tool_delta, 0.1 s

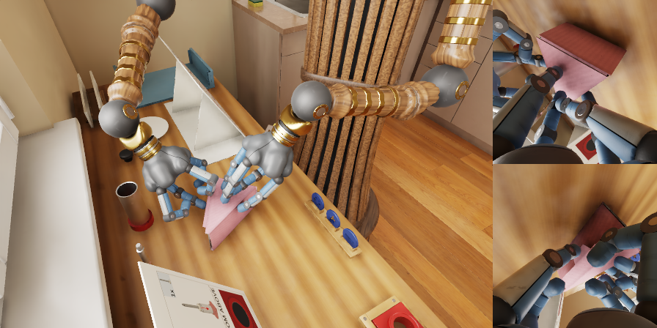R -138 599 486, 53 83 -17, 79 -56 -25, 16, tips 0 -1 179, 34 0 132, 0 35 132, -34 0 132. L -41 561 486, -57 80 -16, 59 55 59, 0, tips 0 -27 161, 34 -6 190, -1 -35 190, -34 -3 190. Base. Camera 646, -3 69 72, 100 4 0

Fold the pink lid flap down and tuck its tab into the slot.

R500500504500500500502t500498501i500500500m500500500r500500500 L498503504499498501500t500499499i488512497m500501500r507499498 B500500500
